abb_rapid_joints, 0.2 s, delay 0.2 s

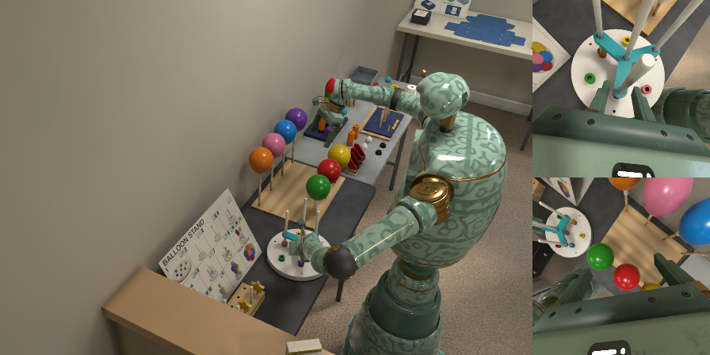R joints 59 55 -45 116 111 -110 44, 469 -245 345, 28 24 -93, 66 -75 0, 109. L joints 74 52 -115 104 85 -19 -17, 410 149 112, 21 -61 -76, -95 -32 0, 38. Torso joints 410. Base. Camera 161 1460 1497, 23 -75 -62, -95 -32 4
T_ROB_R: MoveAbsJ [59.3,55.1,-44.7,115.8,110.7,-110.2,44.2], vmax, fine, tool0;
T_ROB_R: g_MoveTo 109.1;
T_ROB_L: MoveAbsJ [73.8,51.9,-114.9,104.4,85.3,-18.7,-17.5], vmax, fine, tool0;
T_ROB_L: g_MoveTo 38.3;
Set_torso [410.5];
Set_base [0.0,0.0,0.0];

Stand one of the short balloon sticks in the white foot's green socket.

T_ROB_R: MoveAbsJ [59.2,55.0,-44.7,115.8,110.6,-110.2,44.2], vmax, fine, tool0;
T_ROB_L: MoveAbsJ [81.2,59.8,-117.3,108.1,97.8,-25.2,-25.5], vmax, fine, tool0;
Set_base [-0.1,0.1,0.0];
